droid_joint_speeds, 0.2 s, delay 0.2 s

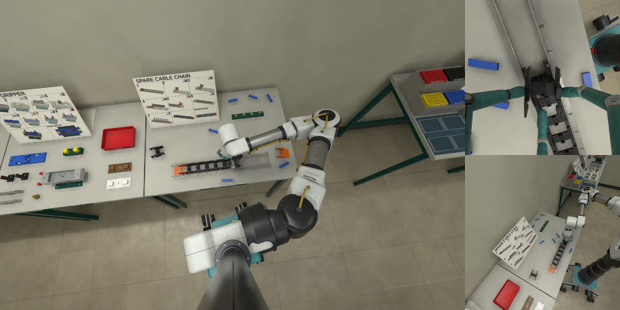R joints 78 47 -99 138 70 -84 -29, 388 -110 81, 1 1 -100, -52 85 0, 45, tips 0 -35 199, 29 19 200, -14 8 196. Torso joints 446. Base. Camera 34 -23 1095, 34 -10 -93, -28 -96 0

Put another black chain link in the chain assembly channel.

[-0.05, 0.05, -0.06, -0.03, -0.09, 0.04, -0.30, 0.83, 0.000, 0.000, 0.000, 0.000, 0.000, 0.000, 0.000, 0.000, 0.000, 0.000, 0.000, 0.000, 0.00]
